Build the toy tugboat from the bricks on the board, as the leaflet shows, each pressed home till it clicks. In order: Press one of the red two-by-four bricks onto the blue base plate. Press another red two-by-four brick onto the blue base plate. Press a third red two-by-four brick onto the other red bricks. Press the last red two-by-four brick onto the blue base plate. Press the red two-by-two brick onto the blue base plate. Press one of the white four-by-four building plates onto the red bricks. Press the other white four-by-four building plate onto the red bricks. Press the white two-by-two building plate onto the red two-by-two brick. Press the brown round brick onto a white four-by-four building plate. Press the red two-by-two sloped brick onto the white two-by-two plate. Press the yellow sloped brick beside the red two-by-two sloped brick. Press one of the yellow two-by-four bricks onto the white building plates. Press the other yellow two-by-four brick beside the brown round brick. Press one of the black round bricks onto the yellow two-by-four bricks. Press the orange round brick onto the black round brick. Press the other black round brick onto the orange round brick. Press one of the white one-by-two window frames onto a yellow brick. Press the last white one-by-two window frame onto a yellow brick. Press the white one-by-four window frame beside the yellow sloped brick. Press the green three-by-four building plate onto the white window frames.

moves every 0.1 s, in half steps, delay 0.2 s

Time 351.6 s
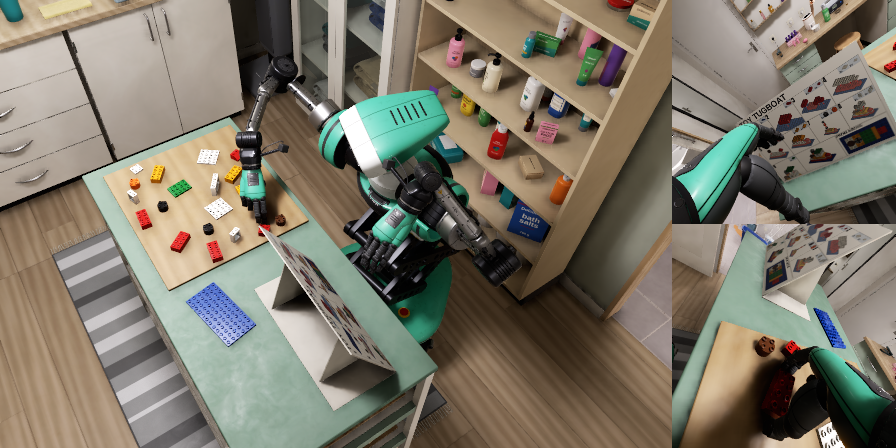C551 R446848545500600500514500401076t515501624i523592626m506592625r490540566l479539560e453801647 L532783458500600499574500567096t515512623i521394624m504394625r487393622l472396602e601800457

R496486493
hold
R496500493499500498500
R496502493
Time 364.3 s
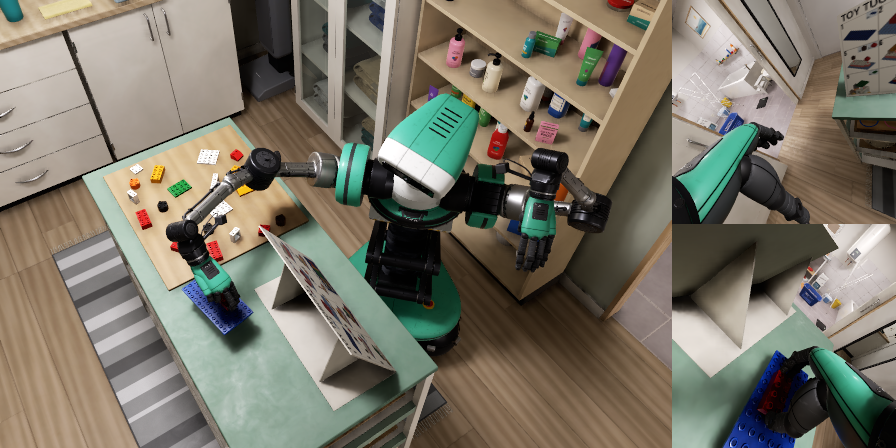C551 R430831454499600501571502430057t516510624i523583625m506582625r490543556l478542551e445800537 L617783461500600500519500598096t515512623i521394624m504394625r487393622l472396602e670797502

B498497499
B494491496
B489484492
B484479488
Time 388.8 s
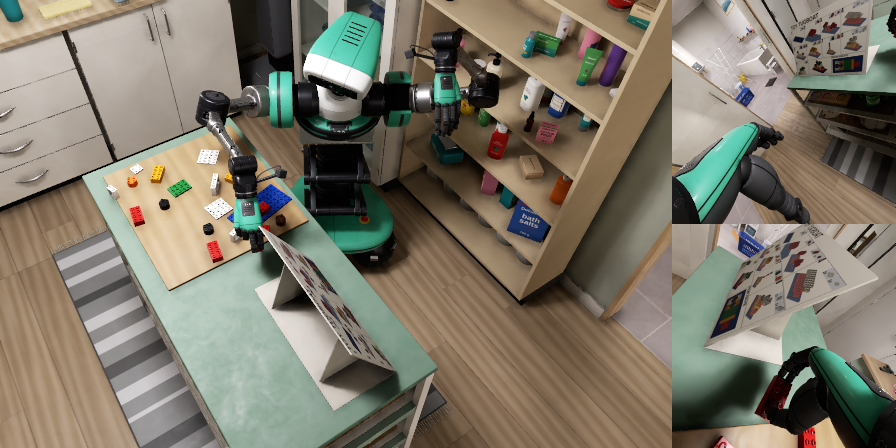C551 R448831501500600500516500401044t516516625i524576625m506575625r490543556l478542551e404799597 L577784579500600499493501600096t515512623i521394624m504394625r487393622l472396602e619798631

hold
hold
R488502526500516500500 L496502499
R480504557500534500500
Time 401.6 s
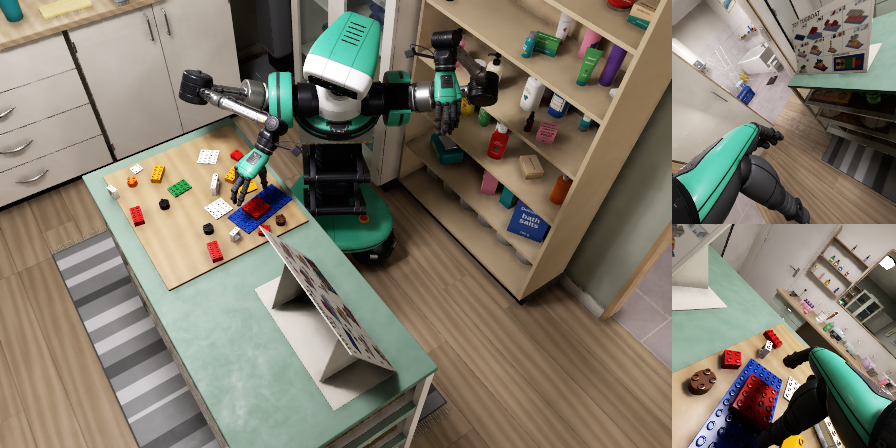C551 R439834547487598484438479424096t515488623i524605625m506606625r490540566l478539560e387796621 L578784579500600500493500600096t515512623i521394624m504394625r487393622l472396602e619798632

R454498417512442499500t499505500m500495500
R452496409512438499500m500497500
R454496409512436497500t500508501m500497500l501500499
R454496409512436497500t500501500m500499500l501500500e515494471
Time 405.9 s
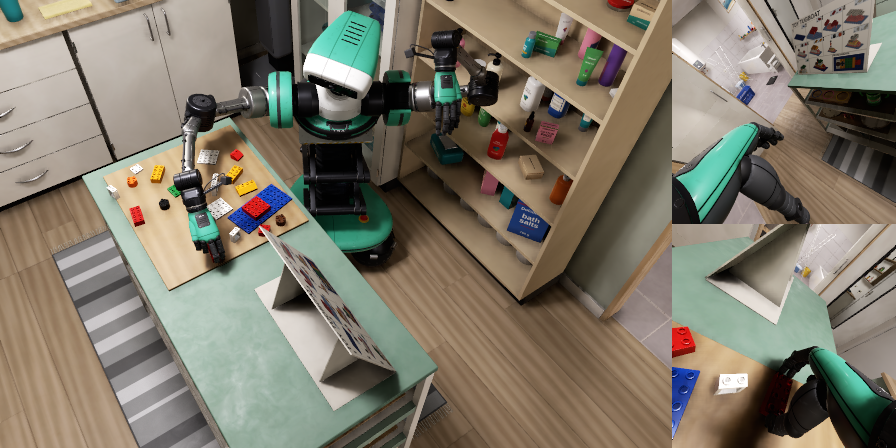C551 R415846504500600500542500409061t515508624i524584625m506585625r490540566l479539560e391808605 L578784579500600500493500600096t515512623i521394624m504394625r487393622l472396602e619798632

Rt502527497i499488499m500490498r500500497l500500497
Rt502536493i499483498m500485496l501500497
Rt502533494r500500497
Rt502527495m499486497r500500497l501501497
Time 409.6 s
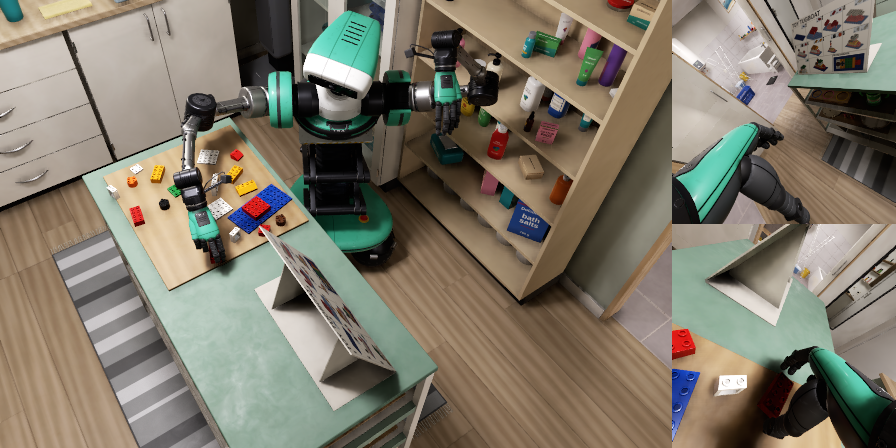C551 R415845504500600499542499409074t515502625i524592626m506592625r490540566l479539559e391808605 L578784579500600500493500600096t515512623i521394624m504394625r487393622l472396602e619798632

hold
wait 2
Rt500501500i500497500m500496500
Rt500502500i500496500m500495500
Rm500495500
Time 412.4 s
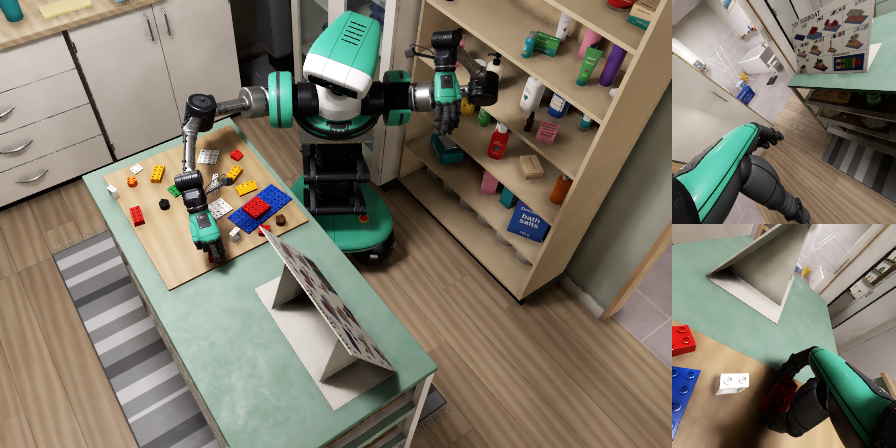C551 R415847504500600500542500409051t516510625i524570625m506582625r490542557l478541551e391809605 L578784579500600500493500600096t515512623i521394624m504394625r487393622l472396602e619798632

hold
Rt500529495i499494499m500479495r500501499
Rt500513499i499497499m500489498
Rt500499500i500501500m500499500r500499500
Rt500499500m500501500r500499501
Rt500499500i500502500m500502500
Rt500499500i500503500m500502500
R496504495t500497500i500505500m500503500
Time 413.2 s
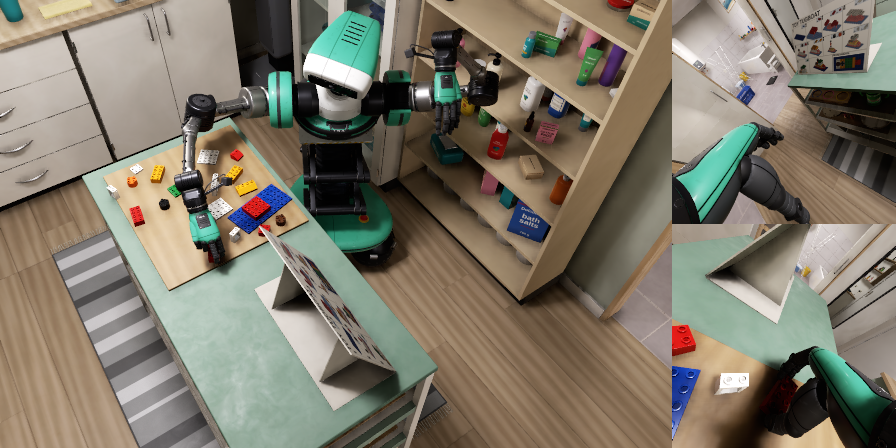C551 R415847504500600500542500409055t515508625i524571625m506584626r490542556l478542551e391809605 L578784579500600500493500600096t515512623i521394624m504394625r487393622l472396602e619798632

Rt500493500i500518501m501509500r500500503l500500503
Rt500492500i500520501m501511500r500499503l500499503
Rt500495499i499515500m500507499r500499507l501498506
Rt500498500m500501500l500499503
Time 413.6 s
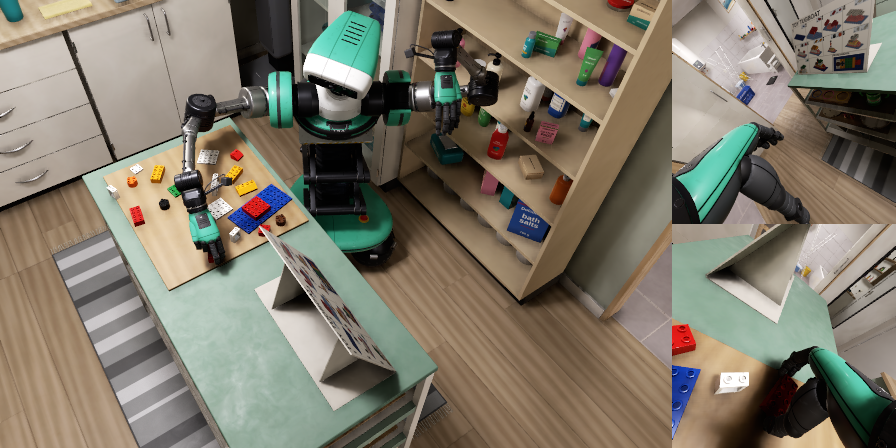C551 R415847504500600500542500409069t515503625i524583626m506591626r490541558l478542552e391809605 L578784579500600500493500600096t515512623i521394624m504394625r487393622l472396602e619798632

Rm500498500
Rr500500502l500500502
R498494494t500501500r500500502
R498482494
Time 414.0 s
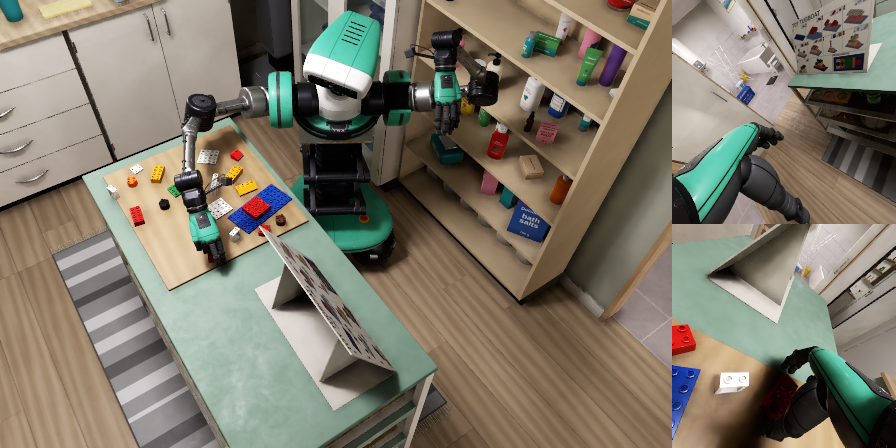C551 R415847504500600500542500409079t515499625i523593625m506594626r490540564l478540556e391809605 L578784579500600500493500600096t515512623i521394624m504394625r487393622l472396602e619798632

R496472495
R496472495l501500501
R496480495
Rl500499501
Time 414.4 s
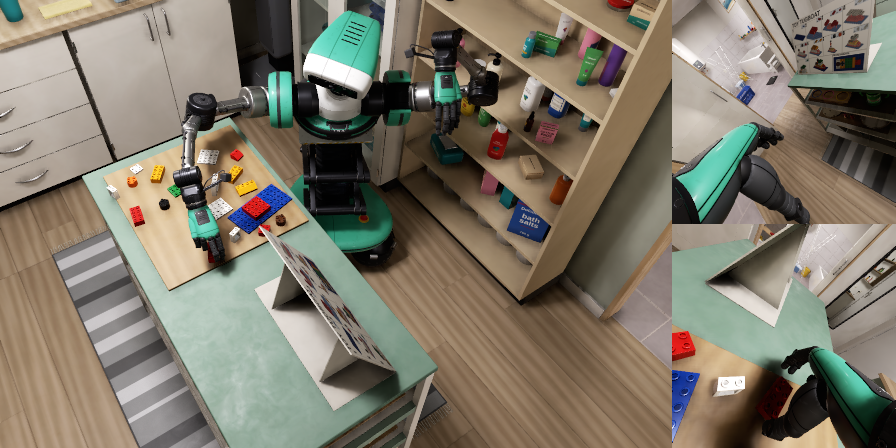C551 R415842504500600500542500409078t515500625i523593625m506593626r490540566l478540558e392807605 L578784579500600500493500600096t515512623i521394624m504394625r487393622l472396602e619798632

Rl500499501
hold
hold
R491488496502504499500
R482468503501508498500
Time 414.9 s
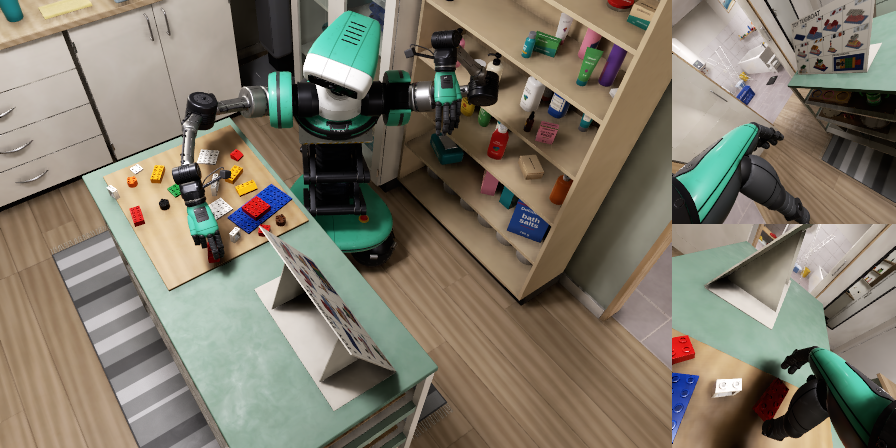C551 R415840504500600500542500409078t515500625i523593625m506593626r490540566l478539560e392806604 L578784579500600500493500600096t515512623i521394624m504394625r487393622l472396602e619798632

R466466511500528500500
R446478523500554500500
R434490531500568500500
R430498534500570500500
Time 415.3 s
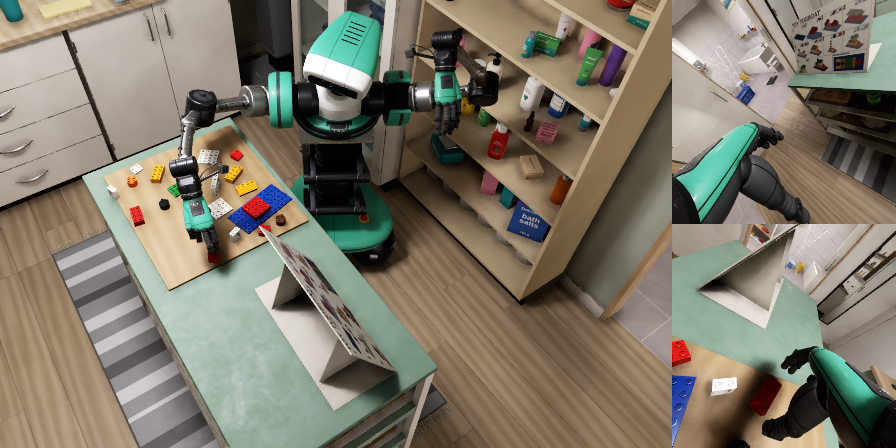C551 R411834506500600500532500405078t515500625i523593625m506593626r490540566l478539560e391804607 L578784579500600500493500600096t515512623i521394624m504394625r487393622l472396602e619798632

R428500534502572499500
R428500532502572499500e483498536
R428500532502572501500
R428500534502570501500
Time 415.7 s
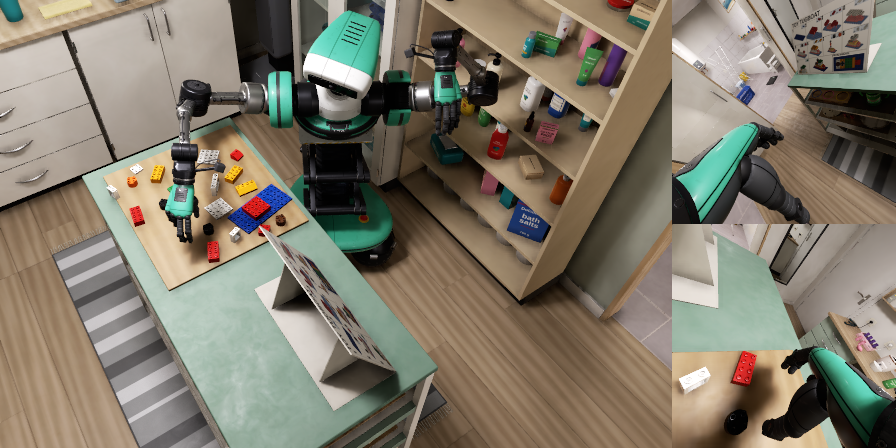C551 R397832514501600500481500402078t515500625i523593625m506593626r490540566l478539560e385803617 L578784579500600500493500600096t515512623i521394624m504394625r487393622l472396602e619798632

R427500535502570499500
R427502535502572499500
R428500534502572501500
R430500534502572501500
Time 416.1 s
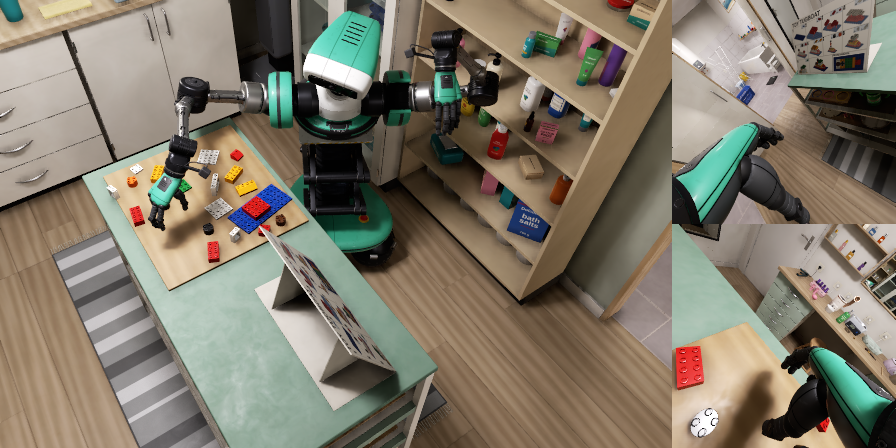C551 R382831523501600500434500425078t515500625i523593625m506593626r490540566l478539560e383804621 L578784579500600500493500600096t515512623i521394624m504394625r487393622l472396602e619798632

R428500534502572501500
R428502532504572499500
R428502532504570499500
R430500532502570499500
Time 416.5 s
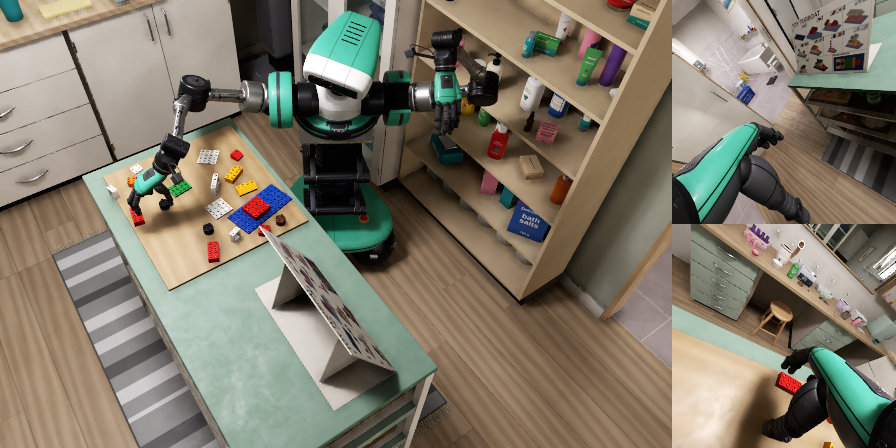C551 R367831531500600499404500470078t515500625i523593625m506593626r490540566l478539560e384802621 L578784579500600500493500600096t515512623i521394624m504394625r487393622l472396602e619798632

R437502528502564499500
R447502519504552499500
R465502508504532499500
hold
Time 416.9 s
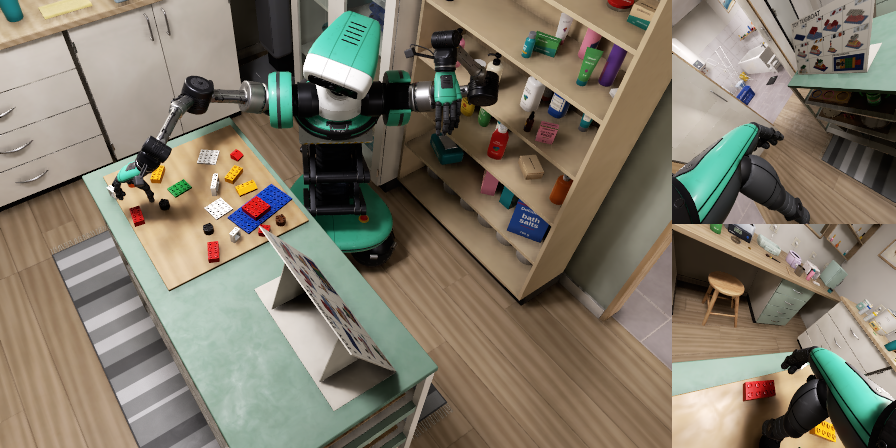C551 R352830540501600499402501521078t515500625i523593625m506593626r490540566l478539560e388800615 L578784579501600500493500600096t515512623i521394624m504394625r487393622l472396602e619798632

hold
R496504493500500500500
R496504493
hold
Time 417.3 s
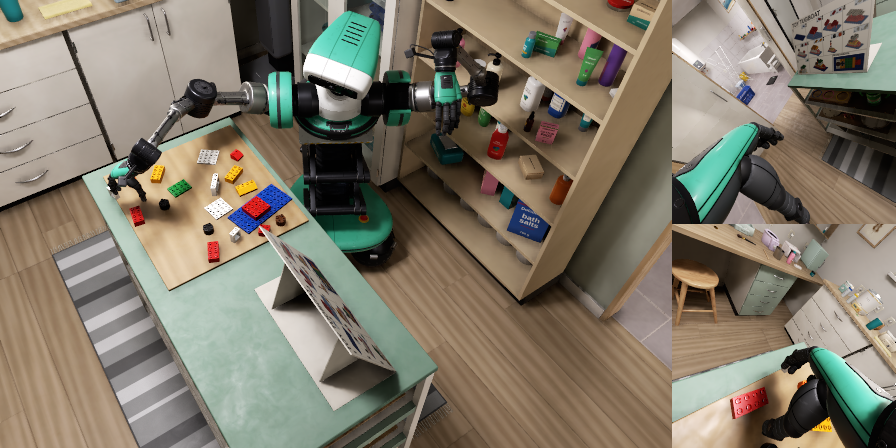C551 R348830542501600500406501535078t515500625i523593625m506593626r490540566l478539560e391799611 L578784579500600500493500600096t515512623i521394624m504394625r487393622l472396602e619798632

B501501499
B504504497
B509507494
B513511492
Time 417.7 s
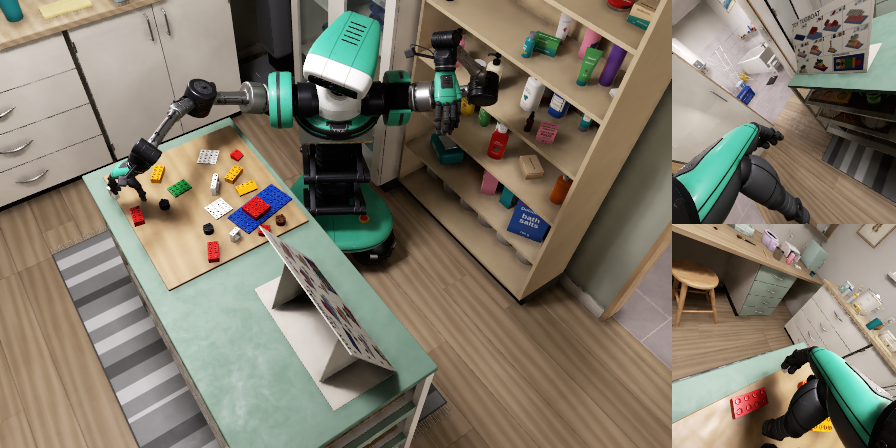C551 R348830542501600500406501535078t515500625i523593625m506593626r490540566l478539560e391799611 L578784579501600500493500600096t515512623i521394624m504394625r487393622l472396602e619798632

B517514489
B520517487
B524520484
B527523482
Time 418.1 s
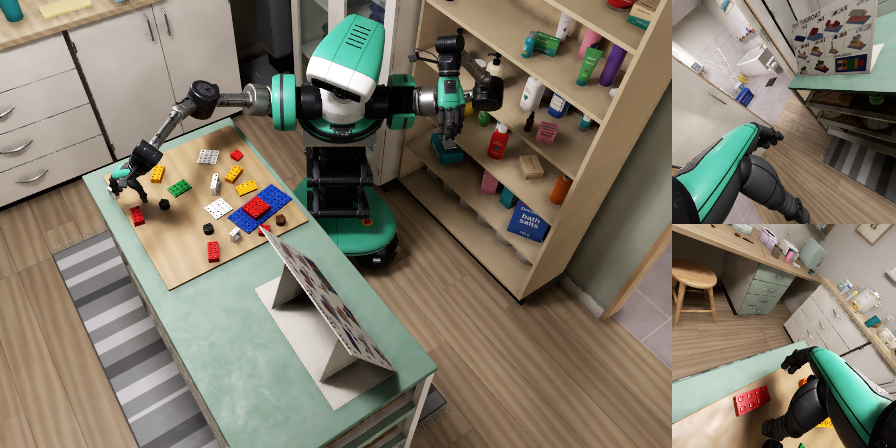C551 R350830541501600500407501537078t515500625i523593625m506593626r490540566l478539560e394799609 L580784572501600500495500600096t515512623i521394624m504394625r487393622l472396602e623798624

B530525480
B533527479
B536529477
B537531475
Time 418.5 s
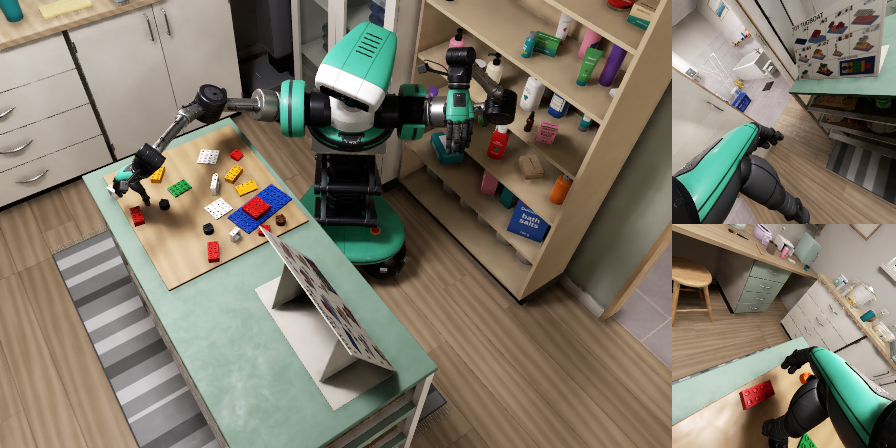C551 R353830538501600500409501542078t515500625i523593625m506593626r490540566l478539560e400799604 L584784558500600500500500600096t515512623i521394624m504394625r487393622l472396602e630798607

B539532474
B540533474
B541534474
B541534473
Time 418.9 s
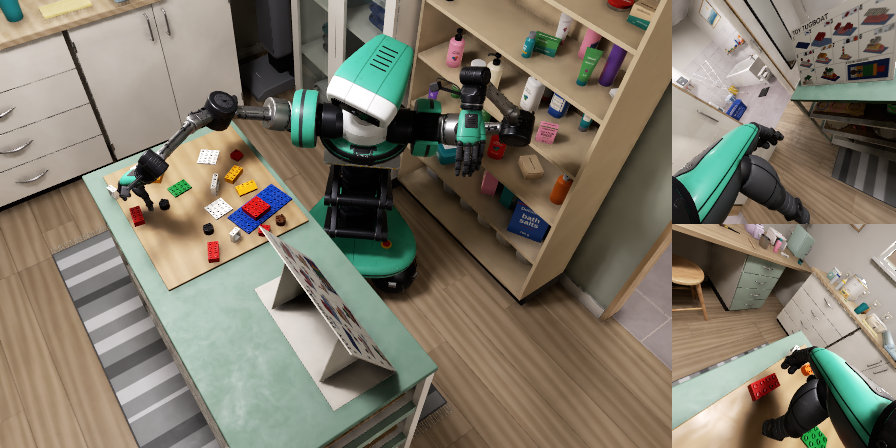C551 R357830534501600500413501549078t515500625i523593625m506593626r490540566l478539560e409799596 L589784536500600500508500600096t515512623i521394624m504394625r487393622l472396602e638798582

B541533473
B540533474
B539532475
B537531475
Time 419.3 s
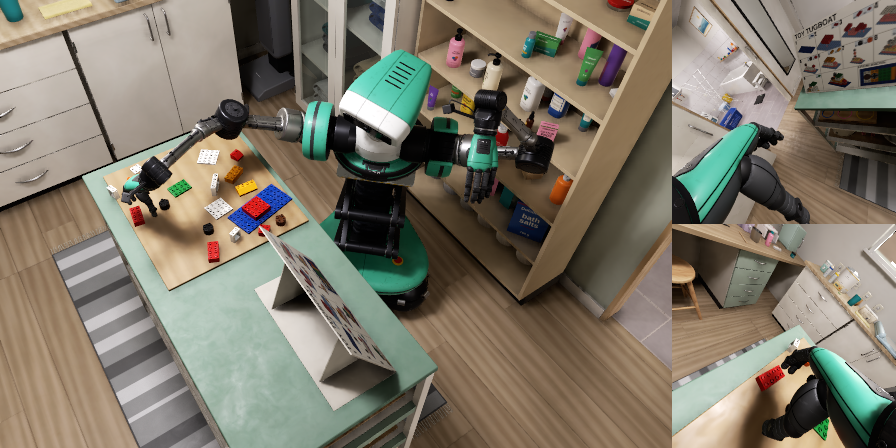C551 R361830529500600500417501556078t515500625i523593625m506593626r490540566l478539560e418799587 L593784512500600500516500599096t515512623i521394624m504394625r487393622l472396602e645798554

B535529477
B533527478
B531525480
B527523482
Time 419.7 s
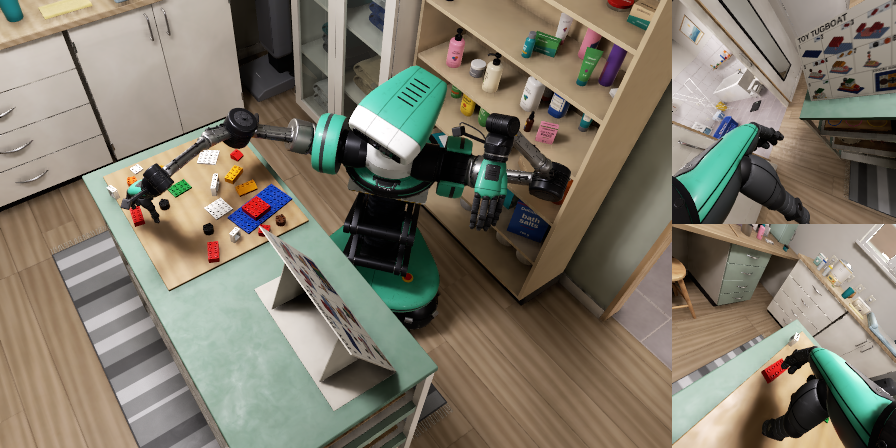C551 R365830524500600500421501562078t515500625i523593625m506593626r490540566l478539560e426799577 L594784490500600500523500597096t515512623i521394624m504394625r487393622l472396602e650798528

B524521484
B521518486
B517514489
B513510492
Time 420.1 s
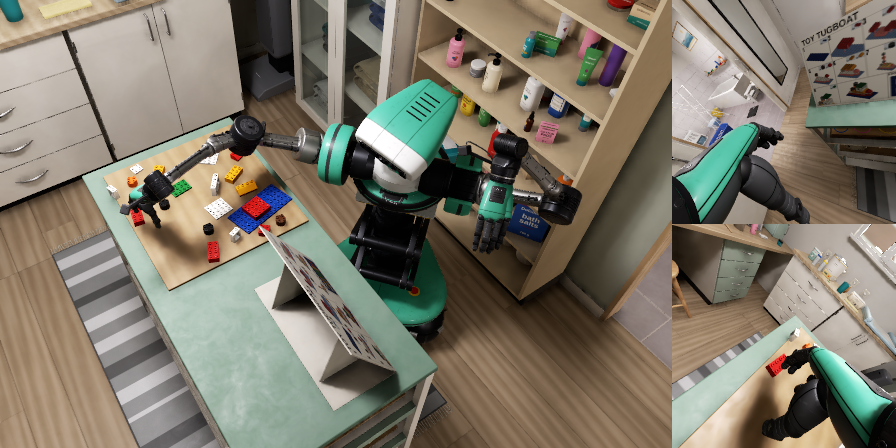C551 R366830520500600500424500566078t515500625i523593625m506593626r490540566l478539560e431799570 L594784475500600500528500596096t515512623i521394624m504394625r487393622l472396602e652798508

B509507494
B504504497
B502504498
B504508496
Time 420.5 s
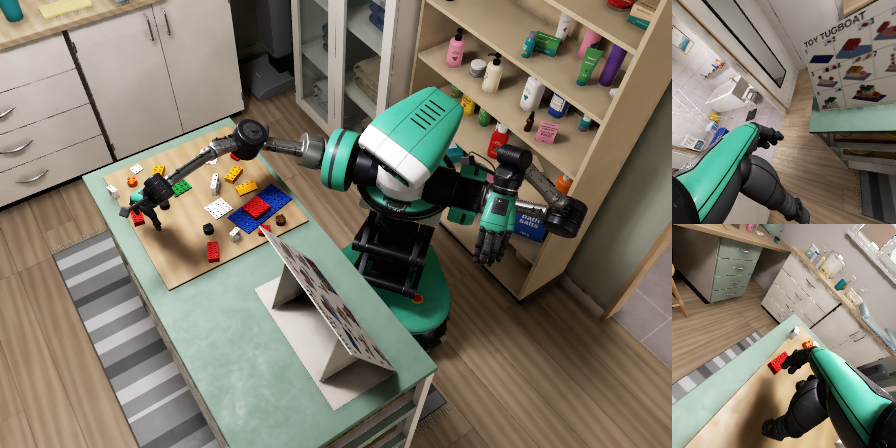C551 R367830518500600500427501568078t515500625i523593625m506593626r490540566l478539560e433799567 L594784465500600500531500595096t515512623i521394624m504394625r487393622l472396602e652798499

B508515492
B512523487
B516531483
B520537479
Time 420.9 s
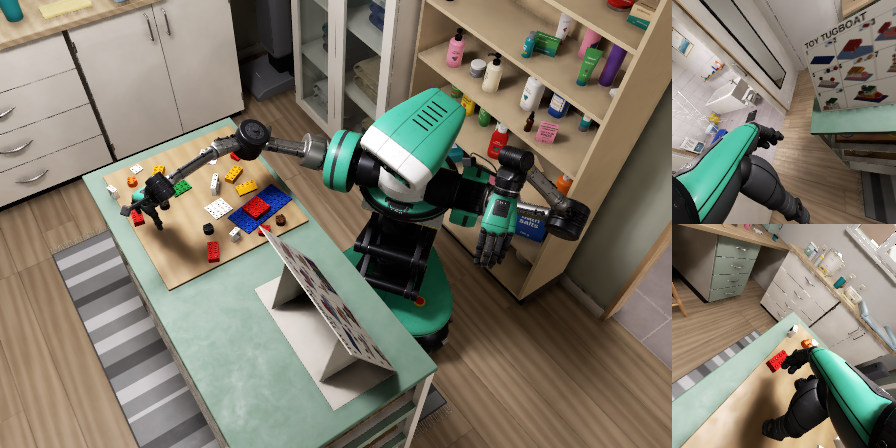C551 R369830519501600499428501569078t515500625i523593625m506593626r490540566l478539560e436799565 L595784463501600499533501595096t515512623i521394624m504394625r487393622l472396602e654798494

B524543475
B527549472
B529554470
B531557468
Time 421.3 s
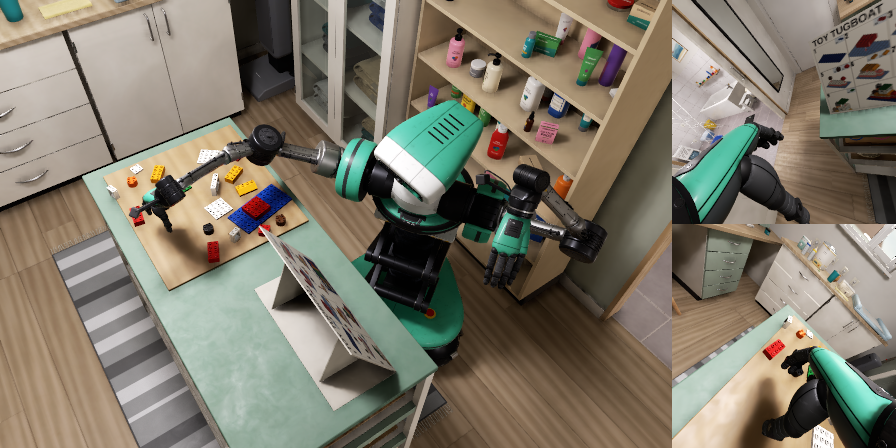C551 R377830517501600499432501573078t515500625i523593625m506593626r490540566l478539560e447799560 L599784448500600499538501592096t515512623i521394624m504394625r487393622l472396602e660798476

B533559466
B533561465
B533561465
B533560466
